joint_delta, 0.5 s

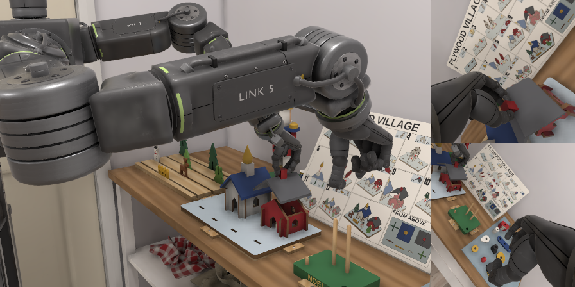R joints 64 82 -58 98 100 -63 -21, 501 -401 1047, 0 0 -100, 83 56 0, 24, tips 13 14 91, 14 65 91, 5 36 62, -9 34 55, -18 33 50. L joints 101 3 -127 84 69 -76 101, 561 37 918, -8 27 -96, -95 -31 0, 14, tips 12 -25 104, 20 -51 105, 5 -51 106, -8 -36 47, -18 -35 43. Torso joints 745. Base. Camera 203 -954 1280, 19 94 -27, 98 -21 -4

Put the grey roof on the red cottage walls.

R500500500500500500500501t500500500i500500500m500500500r500500500l500500500 L463469494453484504505486t501488496i499505498m500506498r500500500l500500500 B500500500
